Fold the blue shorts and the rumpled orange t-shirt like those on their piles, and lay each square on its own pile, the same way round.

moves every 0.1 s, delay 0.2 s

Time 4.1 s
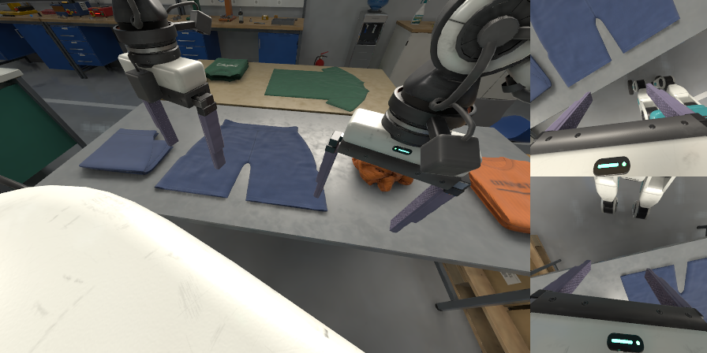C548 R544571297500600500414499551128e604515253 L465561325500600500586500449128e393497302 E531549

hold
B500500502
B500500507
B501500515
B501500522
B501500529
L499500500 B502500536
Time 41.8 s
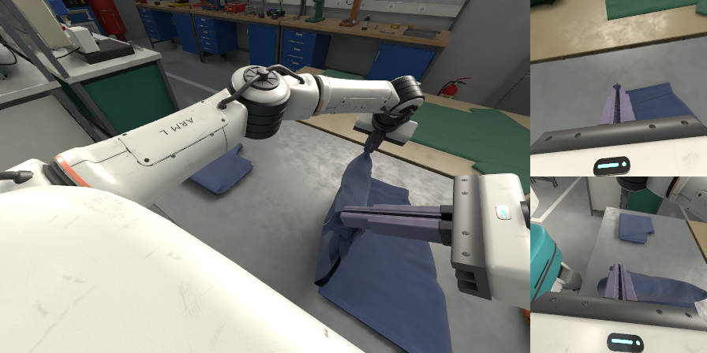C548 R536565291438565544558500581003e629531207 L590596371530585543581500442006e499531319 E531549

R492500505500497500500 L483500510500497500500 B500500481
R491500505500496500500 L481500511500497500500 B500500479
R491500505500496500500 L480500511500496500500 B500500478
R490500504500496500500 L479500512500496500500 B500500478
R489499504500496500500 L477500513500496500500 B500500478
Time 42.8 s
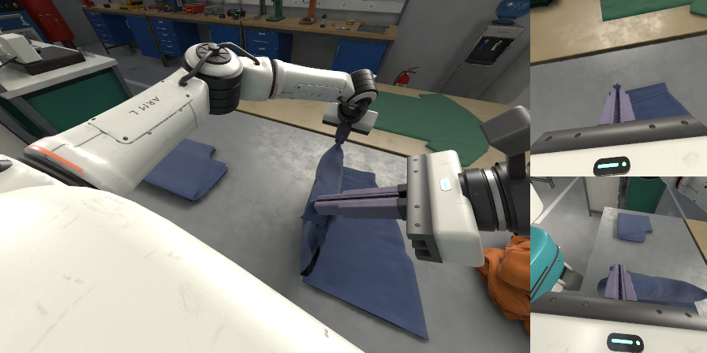C548 R526565296432564535547501588003e626532222 L568596383524585547589500454006e481526330 E531549

R488500504500496500500 L474500511500495500500 B500500479
R489499503500496500500 L475500509500495501500 B500500480
R489499503500496500500 L476500509500496501500 B500500482
R489500504500496500500 L477500508500497500500 B500500484
R489500503500496500500 L478500507500496500500 B500500485
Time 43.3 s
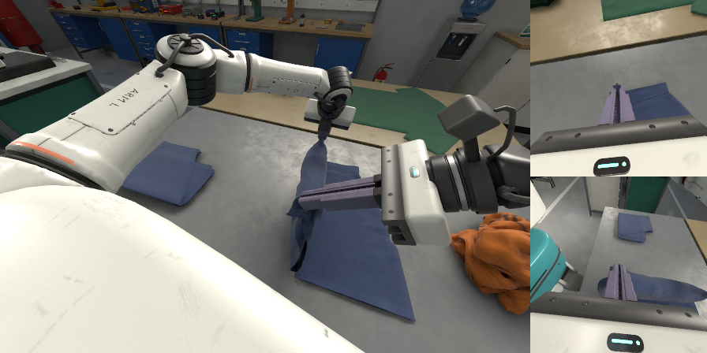C548 R519565298429565529539500592003e623533230 L554596389520585549592501461006e470524334 E531549

R490500502500497500500 L480499507500496500500 B500500487
R492500502500497501500 L483499506500497500500 B500500489
R493500502 L485500505500498500500 B500500491
R494499501500498500500 L487501504500498500500 B500500493
R495499501 L489500503500498500500 B500500496
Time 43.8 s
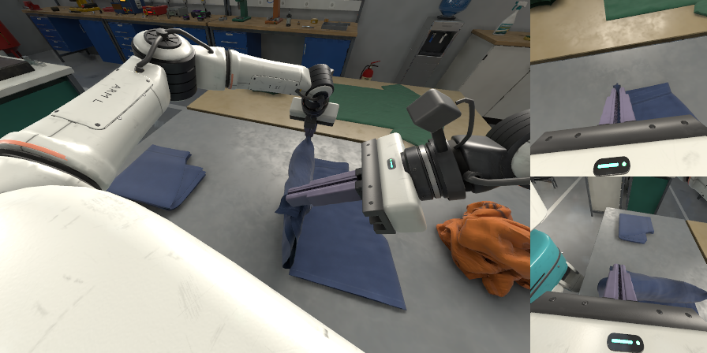C548 R514565300428564525533501594003e620533236 L543596392517585550594500467006e462523336 E531549

R496500501500498500500 L491500502
R497500501 L493500502500499500500
R498500500 L495500501
hold
L499500500
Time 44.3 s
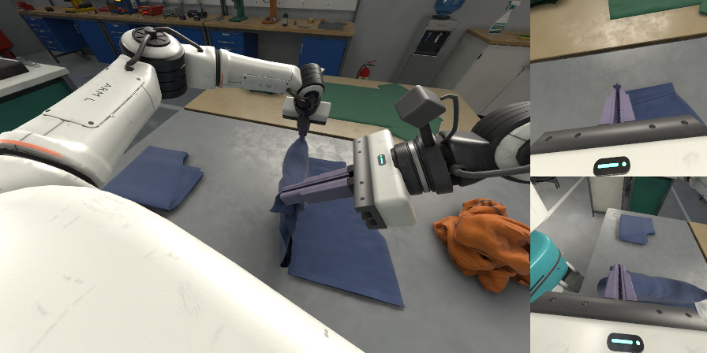C548 R511565300427564523530501595003e619534239 L538596394516585550595500470006e457523337 E531549

R500500500 L499500501
hold
hold
hold
hold
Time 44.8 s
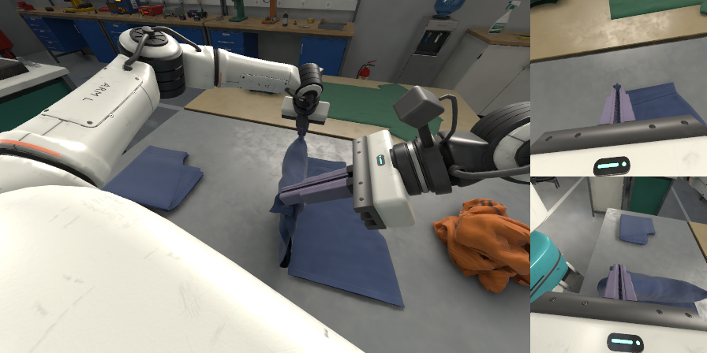C548 R511565300427564523530501595003e619534239 L537596394515585550595500470006e457523337 E531549

hold
hold
hold
hold
R507501498 L504500499
R514502495 L508500498
